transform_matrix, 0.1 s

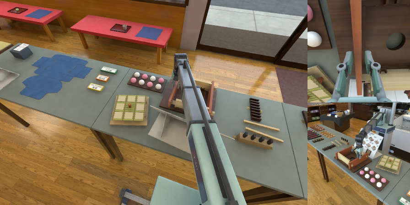R 788 294 104, 0 0 -100, -1 -100 0, 27. Base. Camera 25 195 886, 57 20 -79, 33 -94 0
matrix: 1.000 -0.010 0.004 0.788 -0.010 -1.000 0.004 0.294 0.004 -0.004 -1.000 0.104; gripper: 0.027
base: 0.000 0.000 0.000

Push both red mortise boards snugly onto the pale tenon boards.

matrix: 1.000 -0.010 0.004 0.788 -0.010 -1.000 0.004 0.270 0.004 -0.004 -1.000 0.129
